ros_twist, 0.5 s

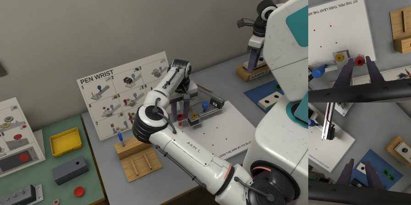R 369 -334 217, 0 0 -100, 18 -98 0, 36. L 480 18 106, 1 0 -100, 43 90 1, 40. Base. Camera 32 523 888, 54 -44 -71, -69 -72 -8

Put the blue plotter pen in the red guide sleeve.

right_twist: {linear: {x: 0.000, y: 0.000, z: 0.000}, angular: {x: 0.00, y: 0.00, z: 0.00}}
right_gripper: {position: 0.036}
left_twist: {linear: {x: 0.004, y: 0.020, z: 0.052}, angular: {x: 0.00, y: 0.00, z: 0.00}}
left_gripper: {position: 0.040}
cmd_vel: {linear: {x: 0.000, y: 0.000}, angular: {z: 0.000}}
